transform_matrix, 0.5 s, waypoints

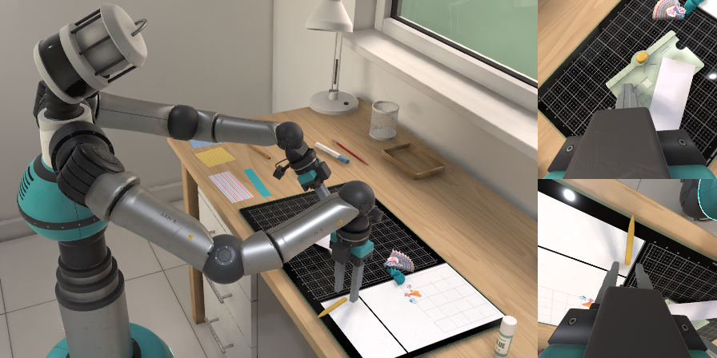R 462 -392 780, 0 1 -100, -31 95 1, 30. L 584 -139 781, 39 -39 -83, -70 -71 0, 0. Camera -118 -1241 1662, 36 77 -52, 91 -42 1
right matrix: -0.950 -0.312 -0.002 0.462 -0.312 0.950 0.013 -0.392 -0.002 0.013 -1.000 0.780; gripper: 0.030
left matrix: 0.591 -0.705 0.393 0.584 -0.586 -0.710 -0.390 -0.139 0.554 0.000 -0.832 0.781; gripper: 0.000

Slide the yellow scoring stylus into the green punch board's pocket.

right matrix: -0.952 -0.306 -0.002 0.458 -0.306 0.952 0.012 -0.394 -0.002 0.012 -1.000 0.774
left matrix: 0.599 -0.703 0.384 0.583 -0.590 -0.711 -0.383 -0.138 0.542 0.003 -0.840 0.772
